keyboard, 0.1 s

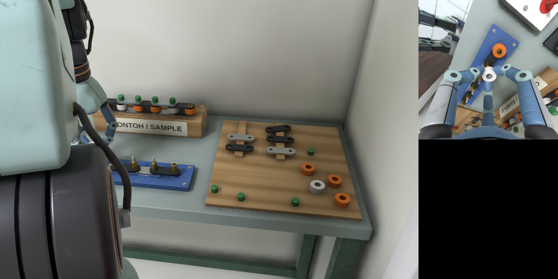R -243 407 573, 0 100 0, 14 0 99, 20, tips 0 -16 146, 16 10 146, -17 9 146. Base. Camera 1326, -1 57 82, 100 1 0

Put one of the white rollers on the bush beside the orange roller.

> f4 s1 x15
